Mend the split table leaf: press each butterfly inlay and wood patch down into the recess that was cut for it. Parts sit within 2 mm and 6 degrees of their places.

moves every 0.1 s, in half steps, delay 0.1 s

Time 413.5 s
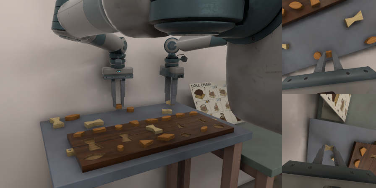C513 R540569500500600501549501413033e623485478 L480569485500600501403500475025e454481403

R553484388497492501500 L589484400498542499500
R553492383498492499500 L594492396498544499500
R554496381498492499500 L594496396498544499500
R555496380498492499500 L595496394498544499500e488488489
R555498380498492499500 L595498394498544499500
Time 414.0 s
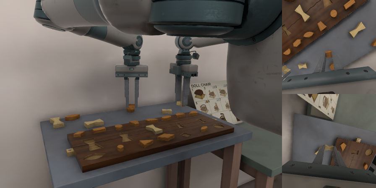C513 R549566480500600501553501416033e633483478 L495566467499600501400499501025e449478398

R554500381498492499500 L595498394498544499500
R548502392 L595500394498544499500
R541502411498494499500 L592500395498544499500
R528502438e509498500 L592498395498544499500e516494513
R518500462e504498500 L592498395498544499500e524492519
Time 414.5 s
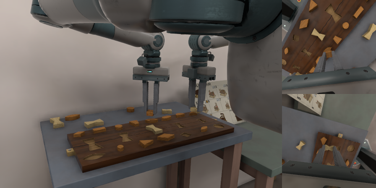C513 R560566457500600500558501418033e641484477 L516566445500600501406499534025e449476398

L592498395498544499500
L591500397498544499500
R500498496 L581502407498540499500
L567502420498536499500
L545502445498526499500
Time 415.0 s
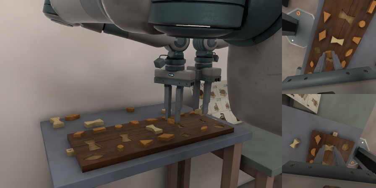C513 R561567454500600500558500419033e641483477 L534566426500600501420500560025e456476404

L528500465
hold
hold
L502498496
hold
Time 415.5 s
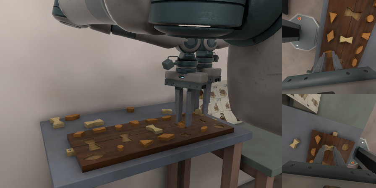C513 R561567454500600500558500419033e641483477 L539567420500600500426500567025e458476405

hold
R504506488 L507508490
R509516480 L514516482
R510522478 L515524481
R507526483 L510526485
R503524490 L505524491
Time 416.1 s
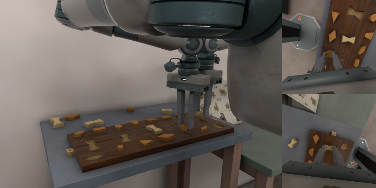C513 R562569452500600500558500419033e641485477 L540569418500600500426500567025e460478407

R500524496 L501524494
R501526498 L499522497
R503530499 L496524498
R505532498 L496524498
R504538500 L498526499
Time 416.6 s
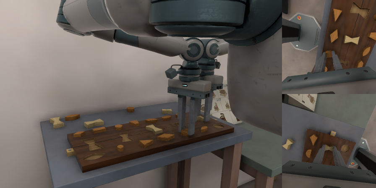C513 R563573451500600500558500419033e641488477 L541573418500600500426500567025e460481407

R504538500 L498524499
R504536500 L498522499
R503520499 L498512499
R501506498 L501502498
R501502498 L501500498
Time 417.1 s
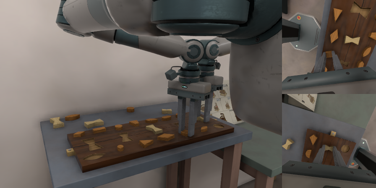C513 R563574451500600500558500419033e641489477 L541574418500600500426500567025e460482407

hold
hold
hold
R501500498500500500510 L501498498500500500510
R501498498500500500508 L501498498501500498508
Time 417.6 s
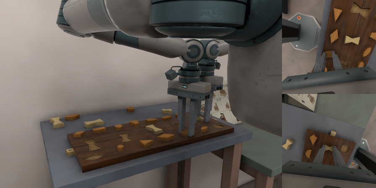C513 R563574451500600500558500419033e641489477 L541574418500600500426500567026e460482407

hold
R499492497 L499492497
R499476497 L499476497
R495460502500502500500 L493460501500502500500
R480456521500514500500 L468456510500504500500
